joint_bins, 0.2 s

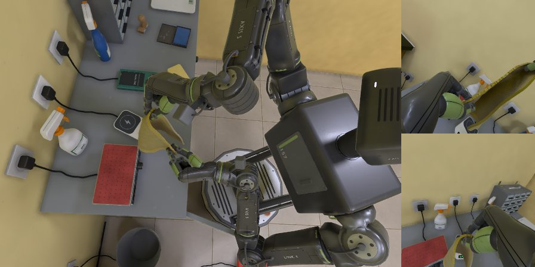R joints -23 146 57 111 92 -92 131, 463 -210 387, 44 8 -90, 43 -89 13, 0, tips 14 38 125, 17 52 126, 6 45 63, -10 43 56, -22 42 51. L joints 41 1 -60 125 -15 -78 127, 428 -150 238, 39 -90 -17, -92 -40 1, 0, tips 15 -39 126, 17 -54 126, 6 -44 64, -9 -41 57, -21 -41 52. Torso joints 343. Camera 471 17 861, -21 -29 -93, -94 31 11

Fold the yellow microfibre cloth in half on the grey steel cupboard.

123 116 135 136 120 131 124 0 128 128 128 128 128 128 128 128 128 128 128 128 128 128 128 133 136 132 131 144 130 120 0 128 128 128 128 128 128 128 127 128 128 128 128 128 127 127 128
